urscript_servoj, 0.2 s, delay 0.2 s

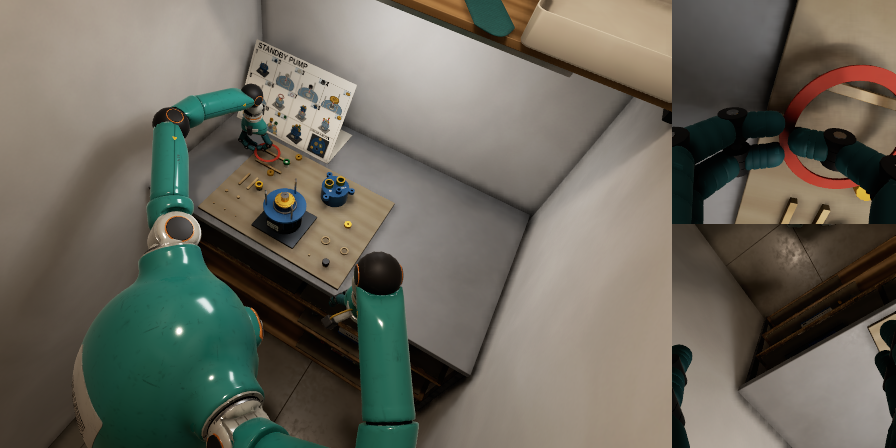R joints -5 140 76 104 -39 104 154, 325 -180 358, 0 0 -100, 0 100 0, 126, tips 0 -75 146, 12 74 147, -12 74 147. L joints 93 101 -89 66 -68 75 -63, 453 646 43, 1 0 -100, 69 -73 1, 1, tips 0 11 130, 12 -8 131, -12 -7 131. Torso joints 401. Base. Camera 72 -377 1145, 36 45 -82, 87 -49 11
servoj([-0.0952, 2.4482, 1.3342, 1.8166, -0.6761, 1.8110, 2.6890]) # right
rq_move(0) # right
set_thumb([0.000, -0.075, 0.146]) # right
set_index([0.012, 0.074, 0.147]) # right
set_middle([-0.012, 0.074, 0.147]) # right
servoj([1.6291, 1.7608, -1.5536, 1.1474, -1.1836, 1.3162, -1.0998]) # left
rq_move(252) # left
set_thumb([0.000, 0.011, 0.130]) # left
set_index([0.012, -0.008, 0.131]) # left
set_middle([-0.012, -0.007, 0.131]) # left
set_torso([0.401])
set_base([0.000, 0.000, 0.0000])

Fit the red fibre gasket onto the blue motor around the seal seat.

servoj([-0.0960, 2.4488, 1.3339, 1.8148, -0.6768, 1.8110, 2.6875]) # right
servoj([1.6040, 1.8024, -1.5476, 1.1750, -1.1114, 1.2707, -1.1372]) # left
rq_move(255) # left
set_thumb([0.000, 0.008, 0.127]) # left
set_index([0.012, -0.005, 0.129]) # left
set_middle([-0.012, -0.005, 0.129]) # left
set_base([0.000, 0.000, -0.0001])
